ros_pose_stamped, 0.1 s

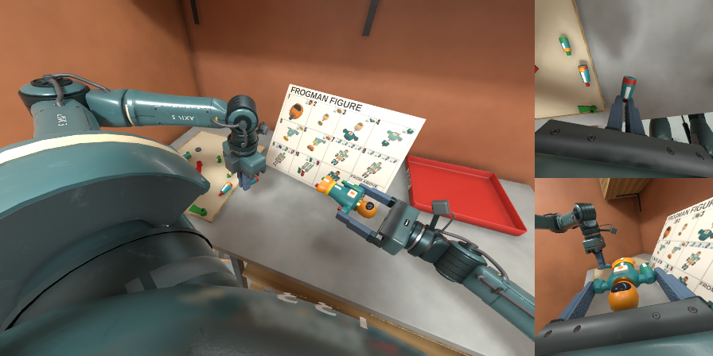R 441 148 154, -10 99 4, 100 10 0, 102. L 310 392 122, -2 6 -100, 1 -100 -6, 7. Base. Head 47 44. Camera 85 60 527, 49 53 -69, 73 -68 0
right_pose: {position: {x: 0.4408, y: 0.1478, z: 0.1542}, orientation: {x: -0.465, y: -0.515, z: -0.485, w: 0.532}}
right_gripper: {position: 0.1016}
left_pose: {position: {x: 0.3099, y: 0.3921, z: 0.1220}, orientation: {x: -0.999, y: -0.003, z: 0.009, w: 0.032}}
left_gripper: {position: 0.0067}
base: {forward: 0.0000, left: 0.0000, turn_left: 0.000}
head: {pan: 0.819, tilt: 0.767}

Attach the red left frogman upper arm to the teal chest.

right_pose: {position: {x: 0.4407, y: 0.1477, z: 0.1546}, orientation: {x: -0.465, y: -0.514, z: -0.486, w: 0.533}}
right_gripper: {position: 0.0918}
left_pose: {position: {x: 0.3205, y: 0.3597, z: 0.1342}, orientation: {x: -0.980, y: 0.199, z: 0.011, w: 0.023}}
left_gripper: {position: 0.0000}
base: {forward: -0.0001, left: -0.0001, turn_left: 0.000}
